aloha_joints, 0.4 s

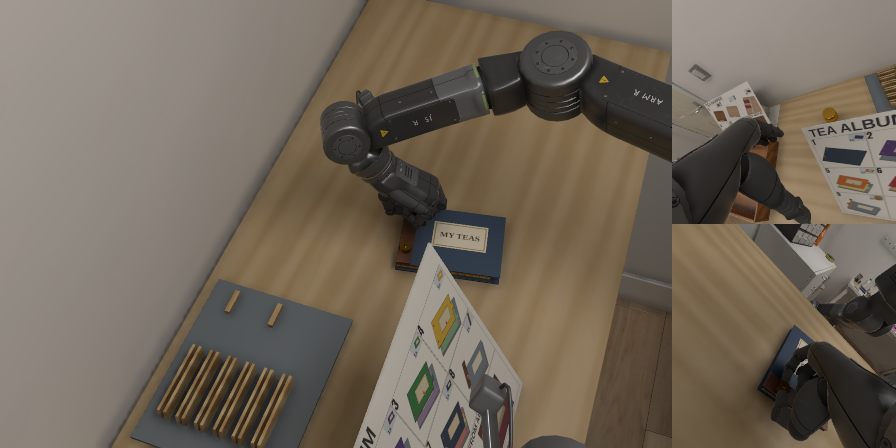R joints 91 52 -105 54 -72 109 16, 438 -477 20, 0 0 -100, -96 26 0, 5, tips 18 33 106, 20 60 108, 6 45 63, -10 43 56, -22 41 51. L joints 91 27 -45 86 51 -107 38, 587 171 318, 0 0 -100, -100 0 0, 96, tips 15 12 123, 21 -106 124, 4 -106 125, -13 -107 122, -28 -104 102. Torso joints 242. Base. Camera 649 405 1116, -6 -63 -78, -99 13 -2
[1.583, 0.464, -0.779, 1.499, 0.882, -1.860, 0.671, 1.00, 0.015, 0.012, 0.123, 0.021, -0.106, 0.124, 0.004, -0.106, 0.125, -0.013, -0.107, 0.122, -0.028, -0.104, 0.102, 1.581, 0.915, -1.824, 0.938, -1.250, 1.909, 0.280, 0.05, 0.018, 0.033, 0.106, 0.020, 0.060, 0.108, 0.006, 0.045, 0.063, -0.010, 0.043, 0.056, -0.022, 0.041, 0.051, 0.242, 0.000, 0.000, 0.000]

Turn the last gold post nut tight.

[1.584, 0.464, -0.779, 1.499, 0.882, -1.861, 0.671, 1.00, 0.015, 0.012, 0.123, 0.021, -0.106, 0.124, 0.004, -0.106, 0.125, -0.013, -0.107, 0.122, -0.028, -0.104, 0.102, 1.578, 0.919, -1.823, 0.940, -1.247, 1.905, 0.284, 0.07, 0.018, 0.031, 0.106, 0.020, 0.062, 0.108, 0.006, 0.045, 0.063, -0.010, 0.044, 0.056, -0.021, 0.041, 0.051, 0.242, 0.000, 0.000, 0.000]
